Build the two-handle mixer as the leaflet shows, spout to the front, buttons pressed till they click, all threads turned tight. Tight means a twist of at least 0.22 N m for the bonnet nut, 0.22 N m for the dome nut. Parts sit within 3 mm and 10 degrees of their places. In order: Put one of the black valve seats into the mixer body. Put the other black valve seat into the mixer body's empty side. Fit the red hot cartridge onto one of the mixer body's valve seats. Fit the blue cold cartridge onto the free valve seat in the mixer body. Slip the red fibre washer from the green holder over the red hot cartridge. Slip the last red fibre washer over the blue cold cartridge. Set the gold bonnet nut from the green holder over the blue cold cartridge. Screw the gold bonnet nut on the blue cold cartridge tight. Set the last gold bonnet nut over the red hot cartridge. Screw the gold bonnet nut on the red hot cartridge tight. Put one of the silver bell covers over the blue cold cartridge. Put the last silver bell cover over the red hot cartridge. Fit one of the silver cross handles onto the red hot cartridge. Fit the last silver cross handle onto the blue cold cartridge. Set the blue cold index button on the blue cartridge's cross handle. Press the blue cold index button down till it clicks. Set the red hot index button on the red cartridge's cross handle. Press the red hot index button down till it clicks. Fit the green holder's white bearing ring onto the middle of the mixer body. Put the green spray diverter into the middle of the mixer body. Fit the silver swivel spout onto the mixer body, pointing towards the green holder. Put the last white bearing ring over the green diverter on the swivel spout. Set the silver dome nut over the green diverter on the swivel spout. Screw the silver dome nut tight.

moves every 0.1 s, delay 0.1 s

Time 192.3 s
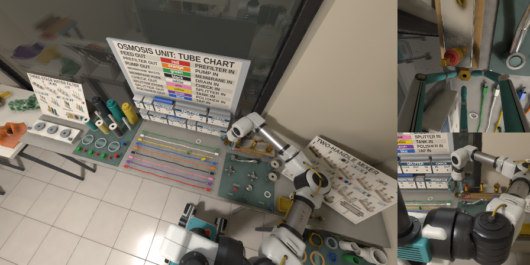C560 R547736369492597524429512431043t500472699i524514699m476514700e610666284

R499511502500498499500
R498515502
R498514502
R498509501
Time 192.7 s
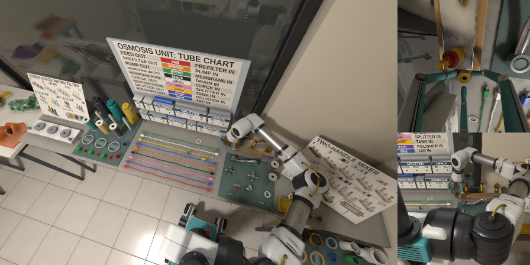C560 R547741370493597524430512429043t500472699i524514699m476514700e609668285

R498505501t500503500i498498500m503498500
Rt500505500i496497500m505497500
R499501500t500505500m505497500
Rt500505500i496498500m505497500
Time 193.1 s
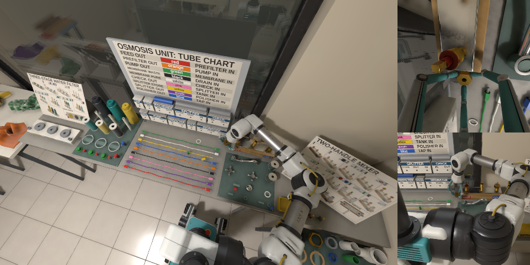C560 R546742370493597524430512429035t500477699i521512699m479512700e609668285

R499501499t500505500i500501500m501499500
Rt500501500i498499500m503498499
Rt500505498i492495498m510494497
Rt500510496i485492495m517490494
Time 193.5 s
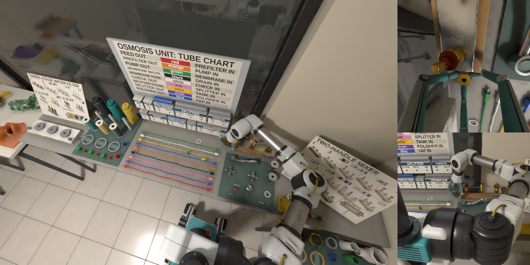C560 R547742370493597524430512429033t500478700i520511699m480512700e609668285

R499500500t500514495i482490494m520489493
hold
hold
R499492496t500512497
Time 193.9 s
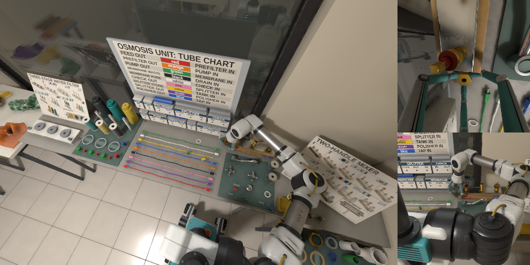C560 R547742370493597524430512429030t500480698i519511699m481511700e609669285

R499485491500499500500t500507498i489494497m513492495
R497477476500497500500
R495472462499495501500i488494496
R499463458497492501500t500509498i486493496
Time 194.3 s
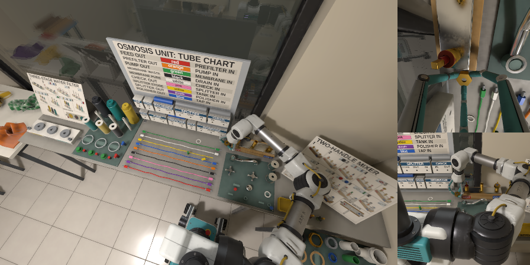C560 R546737364492597524432512428031t500479699i520511699m481511699e612666282

R505453465496490502500t500510497i484493495m515491495
R515445486495488502500t500512497i483491495m517490494
R524441507495487502500i482491494m518490493e504474497
R531442524495485502500m518490494
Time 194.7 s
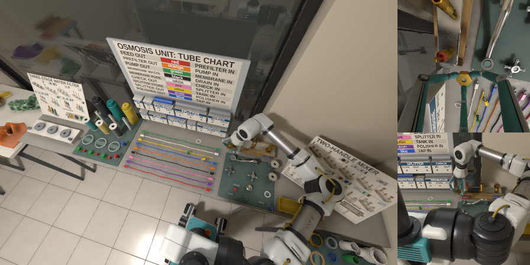C560 R549721357487597518441507420030t500480699i520511699m481511699e617660278

R533447532495485502500
R531459529496485503500
R526474522496487502500
R520497514497489502500
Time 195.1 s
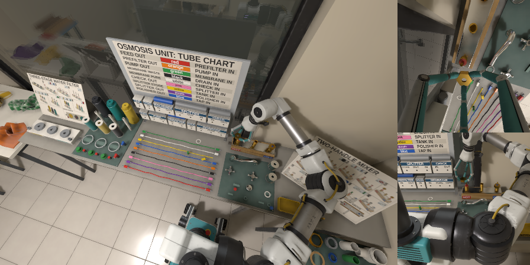C560 R560707366482598510455501411030t500480699i520511699m482511699e614653281

R513516507497491501500
R507526503
R503526501499497500500
R500517500
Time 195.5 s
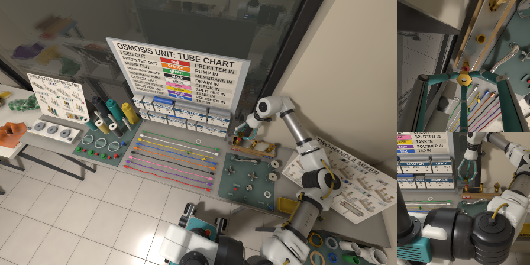C560 R563713368480598506462498407030t500480699i520511699m482511699e612656282

hold
hold
hold
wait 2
R498499499501500498500
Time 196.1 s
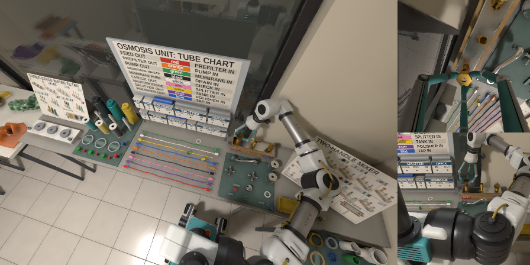C560 R563716368480598506463498407030t500480699i520511699m482511699e612658282

R498500499501499497500
R497501499501499495500
R497502499501499495500
R498502499501500496500
